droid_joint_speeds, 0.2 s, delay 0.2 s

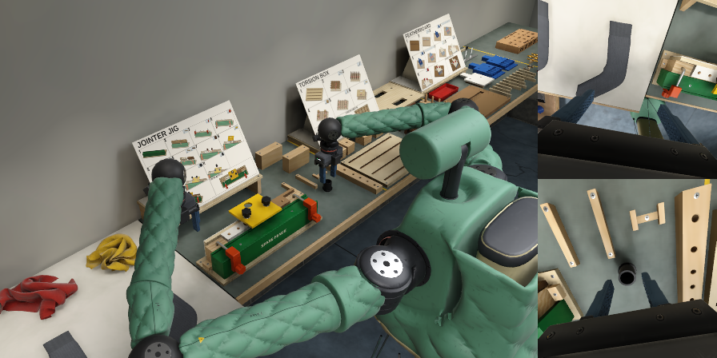R joints 83 60 -87 117 85 -89 58, 680 -287 64, 0 0 -100, 0 -100 0, 49. L joints 104 77 -87 121 101 -103 45, 599 450 273, 0 0 -100, 0 -100 0, 110. Torso joints 626. Base. Camera -410 1044 1264, 60 -56 -58, -70 -72 -3

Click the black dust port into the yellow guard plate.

[-0.06, -0.01, -0.02, 0.00, -0.09, 0.06, 0.01, 0.55, 0.00, 0.00, 0.00, 0.00, 0.00, 0.00, 0.00, 0.00, 0.000, 0.000, 0.000, 0.00]
